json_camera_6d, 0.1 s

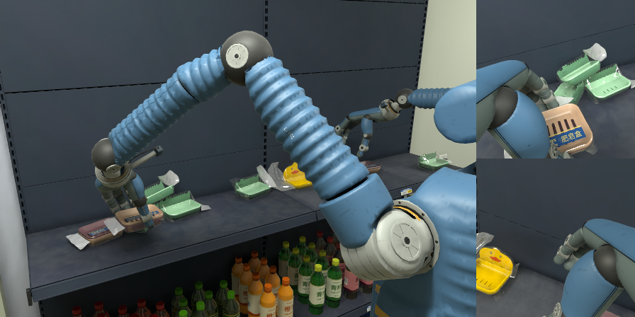R 497 -55 1764, -34 90 26, -51 -41 75, 121, tips 26 1 197, 37 148 200, 7 148 199, -22 148 194. L -305 168 1210, 25 83 50, 57 29 -77, 95, tips 27 -13 198, 37 -134 200, 7 -133 200, -22 -132 194. Camera 638, -1 -96 -29
{"right": {"position": [0.497, -0.055, 1.764], "rotation": [-0.789, -0.121, -0.603, -0.514, -0.409, 0.754], "gripper": 0.121, "thumb": [0.026, 0.001, 0.197], "index": [0.037, 0.148, 0.200], "middle": [0.007, 0.148, 0.199], "ring": [-0.022, 0.148, 0.194]}, "left": {"position": [-0.305, 0.168, 1.210], "rotation": [0.781, -0.479, 0.401, 0.573, 0.292, -0.766], "gripper": 0.095, "thumb": [0.027, -0.013, 0.198], "index": [0.037, -0.134, 0.200], "middle": [0.007, -0.133, 0.200], "ring": [-0.022, -0.132, 0.194]}}

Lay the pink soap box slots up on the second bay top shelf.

{"right": {"position": [0.498, -0.055, 1.764], "rotation": [-0.789, -0.121, -0.603, -0.513, -0.411, 0.754], "gripper": 0.121, "thumb": [0.026, 0.001, 0.197], "index": [0.037, 0.148, 0.200], "middle": [0.007, 0.148, 0.199], "ring": [-0.022, 0.149, 0.194]}, "left": {"position": [-0.244, 0.157, 1.245], "rotation": [0.804, -0.474, 0.359, 0.529, 0.296, -0.795], "gripper": 0.080, "thumb": [0.028, -0.034, 0.197], "index": [0.037, -0.120, 0.199], "middle": [0.007, -0.126, 0.198], "ring": [-0.022, -0.129, 0.194]}}
